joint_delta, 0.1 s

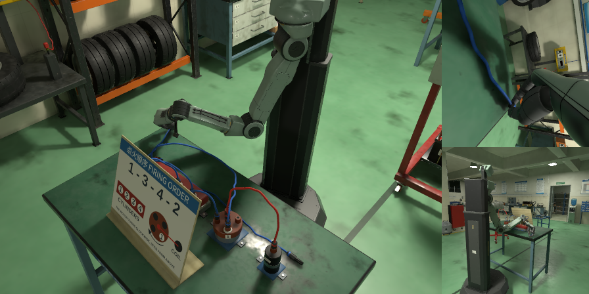R joints 50 16 105 -45 -96 5, 281 -491 826, -56 -8 -82, 14 -99 0, 1, tips 19 42 148, 21 71 151, 8 54 77, -14 51 68. Torso joints 553. Base. Camera 1470 389 1920, -68 -35 -64, -45 90 -1

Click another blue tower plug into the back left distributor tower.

R501530540524451456499t503523492i504476491m500500500r500500500
